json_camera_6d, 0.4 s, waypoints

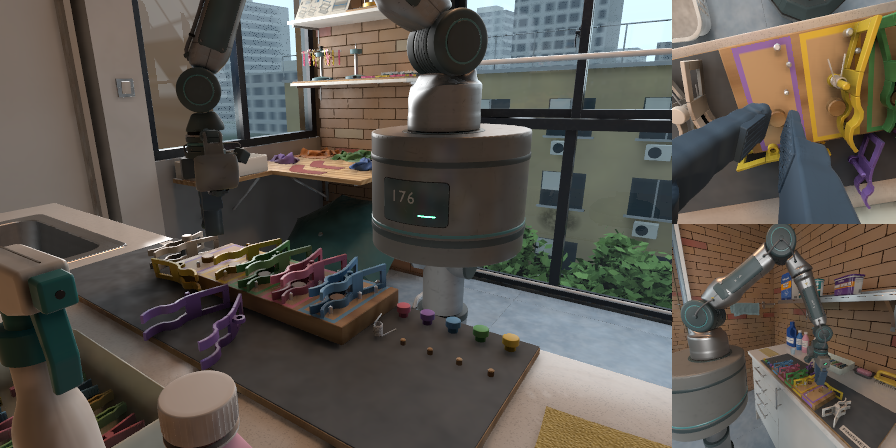R -229 9 852, 4 97 25, 41 22 -89, 15. Base. Camera 347, -3 -96 -28
{"arm": {"position": [-0.229, 0.009, 0.852], "rotation": [0.913, -0.134, 0.386, 0.407, 0.215, -0.888], "gripper": 0.015}, "base": [0.000, 0.000, 0.000]}

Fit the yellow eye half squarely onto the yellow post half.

{"arm": {"position": [-0.254, 0.010, 0.849], "rotation": [0.538, -0.247, 0.806, 0.840, 0.076, -0.537], "gripper": 0.015}, "base": [0.000, 0.000, 0.000]}
